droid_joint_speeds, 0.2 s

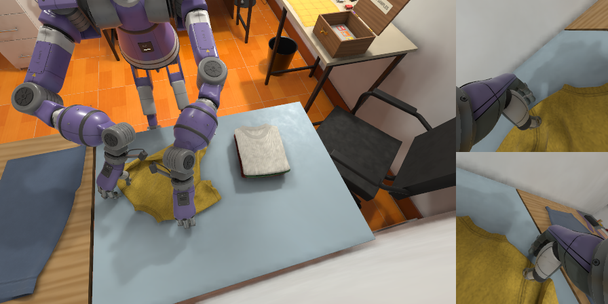R joints 93 31 -77 92 32 -99 103, 584 -163 26, 0 0 -100, 68 -74 0, 35, tips 15 23 124, 21 71 125, 4 74 125, -13 73 121. L joints 103 8 -84 45 54 -50 39, 719 33 22, -1 -1 -100, -99 13 1, 35, tips 15 -22 124, 21 -72 125, 4 -73 125, -13 -73 122. Torso joints 391. Base. Camera 908 109 758, -46 15 -88, 25 97 4

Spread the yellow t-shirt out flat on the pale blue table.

[-0.08, -0.02, -0.02, -0.07, -0.07, 0.09, 0.02, 0.63, 0.000, -0.008, 0.002, 0.000, 0.002, 0.005, 0.000, -0.005, 0.002, 0.000, 0.000, 0.000, -0.07, -0.05, 0.00, -0.13, -0.02, 0.10, -0.04, 0.63, 0.000, 0.022, 0.003, 0.000, -0.008, 0.000, 0.000, 0.000, 0.000, 0.000, 0.000, 0.000, 0.000, 0.000, 0.000, 0.00]
